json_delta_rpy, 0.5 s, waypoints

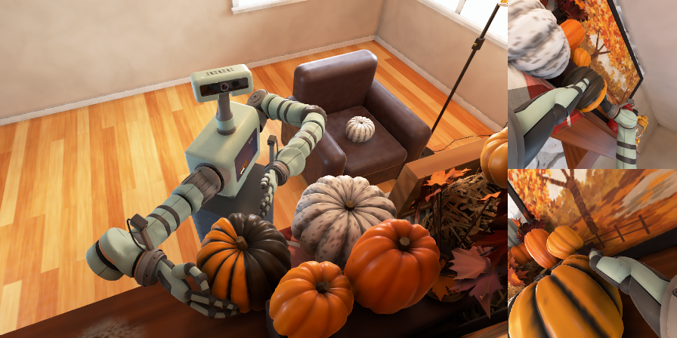R 315 -567 1682, 72 68 -15, 69 -72 4, 14, tips 44 74 59, 19 101 99, 3 102 103. L 240 -365 1631, -69 -71 15, -72 64 -27, 25, tips 47 -87 63, 22 -121 81, 3 -128 86. Camera 470 -741 2209, -30 59 -75, 91 42 -3

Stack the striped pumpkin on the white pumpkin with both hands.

{"right": {"position": {"x": -5.5, "y": 14.5, "z": -2.2}, "rotation": {"roll": 1.9, "pitch": -4.9, "yaw": -3.0}, "grip": 0.15, "thumb": {"thumb_x": 1.2, "thumb_y": 0.3, "thumb_z": 0.2}, "index": {"index_x": -1.8, "index_y": 1.2, "index_z": -1.1}, "middle": {"middle_x": 0.1, "middle_y": -3.5, "middle_z": 2.3}}, "left": {"position": {"x": 0.0, "y": -5.3, "z": 1.5}, "rotation": {"roll": 0.5, "pitch": 0.4, "yaw": 0.2}, "grip": 0.32, "thumb": {"thumb_x": 0.0, "thumb_y": -0.1, "thumb_z": -0.1}, "index": {"index_x": -0.1, "index_y": 0.1, "index_z": -0.3}, "middle": {"middle_x": 0.1, "middle_y": 0.5, "middle_z": 0.5}}}
